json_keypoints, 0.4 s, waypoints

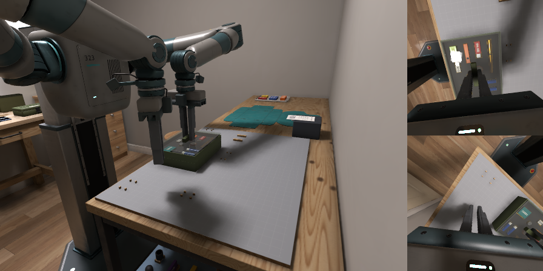R 484 -181 930, 0 0 -100, -49 87 0, 13. L 436 56 903, 0 0 -100, 100 1 0, 15. Base. Camera 838 -605 1180, -43 84 -34, 89 45 -4
{"right": {"points": [484.1, -180.6, 1050.4, 491.7, -195.3, 930.4, 475.6, -166.9, 930.3]}, "left": {"points": [435.3, 55.4, 1023.4, 453.2, 55.7, 903.4, 417.8, 55.4, 903.4]}, "base": [0.0, 0.0, 0.000]}

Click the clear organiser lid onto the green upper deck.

{"right": {"points": [484.0, -180.7, 1050.4, 491.7, -195.5, 930.4, 475.5, -167.1, 930.3]}, "left": {"points": [435.4, 54.8, 1012.0, 445.6, 55.0, 892.0, 425.6, 54.8, 891.9]}, "base": [0.1, 0.0, 0.000]}
